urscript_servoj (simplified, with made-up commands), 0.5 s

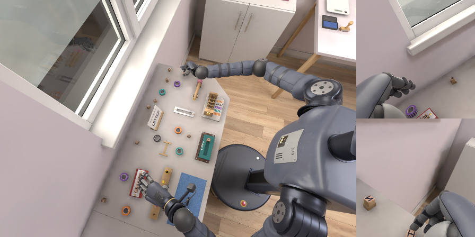R joints 50 39 -60 75 13 -71 113, 697 -351 806, 42 10 -90, 41 -91 9, 4, tips 15 32 125, 16 59 126, 6 43 74, -10 40 66, -22 39 59. L joints 0 42 10 124 45 -61 19, 519 321 934, 36 -22 -91, -93 1 -37, 96, tips 15 12 123, 21 -106 124, 4 -106 125, -13 -107 122, -28 -104 102. Torso joints 664. Base. Camera 407 282 1720, 18 -32 -93, -90 -44 -2
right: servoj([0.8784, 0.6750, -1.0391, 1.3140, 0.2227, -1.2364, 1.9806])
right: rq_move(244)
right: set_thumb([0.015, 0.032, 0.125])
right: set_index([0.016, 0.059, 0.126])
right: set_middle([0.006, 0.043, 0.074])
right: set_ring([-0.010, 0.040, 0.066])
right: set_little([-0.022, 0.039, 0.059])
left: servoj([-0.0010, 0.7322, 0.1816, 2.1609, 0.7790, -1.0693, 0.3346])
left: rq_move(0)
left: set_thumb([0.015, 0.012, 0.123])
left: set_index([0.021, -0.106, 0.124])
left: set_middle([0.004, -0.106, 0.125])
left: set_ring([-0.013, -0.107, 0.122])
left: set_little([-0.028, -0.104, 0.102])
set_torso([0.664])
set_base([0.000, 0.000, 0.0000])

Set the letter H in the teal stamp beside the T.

right: servoj([0.8870, 0.6946, -1.0281, 1.3678, 0.2400, -1.2706, 1.9604])
right: rq_move(255)
right: set_thumb([0.016, 0.044, 0.121])
right: set_index([0.018, 0.048, 0.122])
right: set_middle([0.006, 0.043, 0.069])
right: set_ring([-0.010, 0.040, 0.061])
right: set_little([-0.021, 0.039, 0.056])
set_base([0.000, 0.000, 0.0003])
